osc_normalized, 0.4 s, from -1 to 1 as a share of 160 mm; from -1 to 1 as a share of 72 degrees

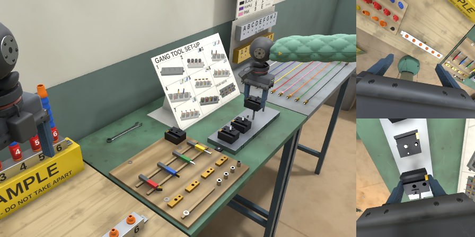R 502 -831 965, 0 0 -100, 95 -30 0, 60. L 744 6 1207, 0 0 -100, 0 -100 0, 110. Camera 350 268 1559, 33 -78 -53, -92 -40 0

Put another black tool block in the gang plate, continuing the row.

[-0.001, 0.001, -0.090, 0.000, 0.000, 0.000, 0.07, 0.000, -0.001, 0.000, 0.000, 0.000, 0.000, -1.00]
